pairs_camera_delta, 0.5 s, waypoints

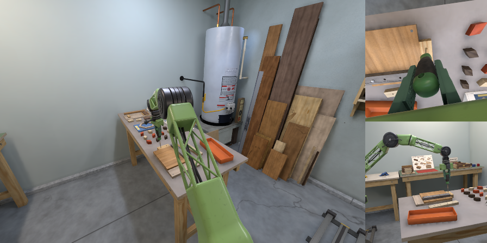R -183 100 1116, 6 90 43, -65 -29 70, 33. Base. Camera 670, 0 -92 -38

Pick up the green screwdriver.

position x=+23 y=-37 z=-32 rotation rx=+0.4 ry=+18.8 rz=+9.2 grip=-9 | base forward=+0 left=+0 turn_left=+0.0
